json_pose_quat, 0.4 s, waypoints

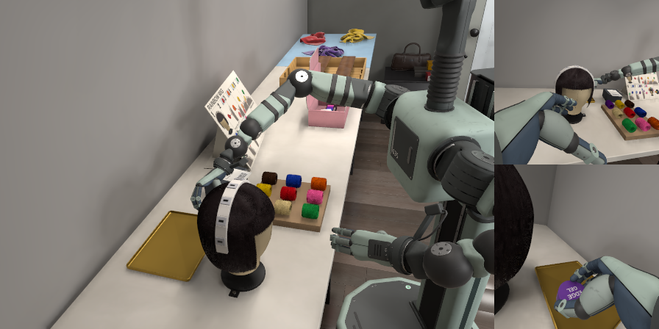R 669 -24 110, 4 58 -81, 96 20 18, 39, tips 16 10 105, 17 58 105, 4 65 105, -11 61 102. L 337 285 229, -8 -83 -56, -98 17 -11, 81, tips 13 10 103, 18 -89 104, 3 -90 105, -11 -90 102. Base. Camera 563 859 769, -2 -86 -51, -99 7 -8
{"right": {"position": [0.669, -0.024, 0.110], "rotation": [0.172, -0.580, -0.754, -0.255], "gripper": 0.039, "thumb": [0.016, 0.010, 0.105], "index": [0.017, 0.058, 0.105], "middle": [0.004, 0.065, 0.105], "ring": [-0.011, 0.061, 0.102]}, "left": {"position": [0.337, 0.285, 0.229], "rotation": [0.328, 0.549, -0.690, 0.338], "gripper": 0.081, "thumb": [0.013, 0.010, 0.103], "index": [0.018, -0.089, 0.104], "middle": [0.003, -0.090, 0.105], "ring": [-0.011, -0.090, 0.102]}, "base": [0.000, 0.000, 0.000]}

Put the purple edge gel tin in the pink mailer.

{"right": {"position": [0.585, -0.028, 0.144], "rotation": [0.226, -0.553, -0.747, -0.293], "gripper": 0.023, "thumb": [0.015, 0.027, 0.102], "index": [0.018, 0.054, 0.104], "middle": [0.004, 0.057, 0.103], "ring": [-0.010, 0.059, 0.102]}, "left": {"rotation": [0.329, 0.549, -0.690, 0.338], "middle": [0.003, -0.089, 0.105]}}
